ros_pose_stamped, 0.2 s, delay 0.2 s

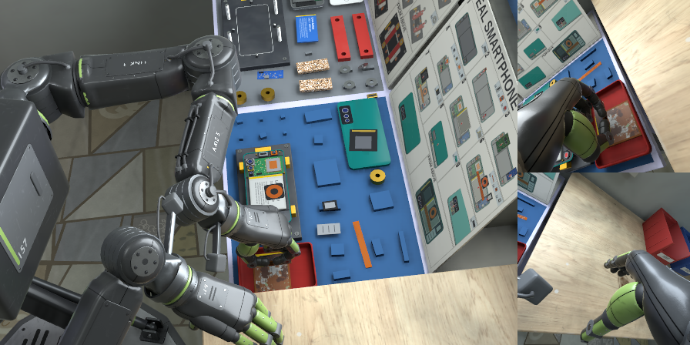R 491 -155 175, 0 0 -100, 100 0 0, 96, tips 15 -12 123, 21 106 124, 4 106 125, -13 107 122, -28 104 102. L 493 43 33, -1 0 -100, -93 -37 1, 0, tips 18 -36 106, 19 -56 108, 7 -45 63, -10 -42 56, -22 -42 51. Base. Camera 740 -680 1264, -20 58 -79, 97 20 -9
right_pose: {position: {x: 0.4914, y: -0.1553, z: 0.1747}, orientation: {x: 0.707, y: 0.707, z: -0.001, w: 0.001}}
right_gripper: {position: 0.0960}
right_thumb: {thumb_x: 0.0149, thumb_y: -0.0120, thumb_z: 0.1231}
right_index: {index_x: 0.0211, index_y: 0.1056, index_z: 0.1242}
right_middle: {middle_x: 0.0039, middle_y: 0.1063, middle_z: 0.1253}
right_ring: {ring_x: -0.0125, ring_y: 0.1067, ring_z: 0.1216}
right_little: {little_x: -0.0282, little_y: 0.1044, little_z: 0.1022}
left_pose: {position: {x: 0.4930, y: 0.0427, z: 0.0326}, orientation: {x: 0.828, y: -0.561, z: -0.003, w: 0.002}}
left_gripper: {position: 0.0000}
left_thumb: {thumb_x: 0.0178, thumb_y: -0.0364, thumb_z: 0.1062}
left_index: {index_x: 0.0194, index_y: -0.0558, index_z: 0.1084}
left_middle: {middle_x: 0.0067, middle_y: -0.0451, middle_z: 0.0629}
left_ring: {ring_x: -0.0101, ring_y: -0.0424, ring_z: 0.0560}
left_little: {little_x: -0.0220, little_y: -0.0422, little_z: 0.0506}
base: {forward: 0.0000, left: 0.0000, turn_left: 0.000}

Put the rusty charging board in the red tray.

right_pose: {position: {x: 0.4911, y: -0.1548, z: 0.1747}, orientation: {x: 0.707, y: 0.707, z: -0.002, w: 0.002}}
left_pose: {position: {x: 0.4935, y: 0.0406, z: 0.0269}, orientation: {x: 0.828, y: -0.561, z: 0.000, w: 0.002}}
left_thumb: {thumb_x: 0.0185, thumb_y: -0.0440, thumb_z: 0.1019}
left_index: {index_x: 0.0206, index_y: -0.0469, index_z: 0.1028}
left_middle: {middle_x: 0.0068, middle_y: -0.0443, middle_z: 0.0625}
left_ring: {ring_x: -0.0105, ring_y: -0.0419, ring_z: 0.0567}
left_little: {little_x: -0.0214, little_y: -0.0413, little_z: 0.0512}
base: {forward: 0.0000, left: 0.0001, turn_left: 0.000}
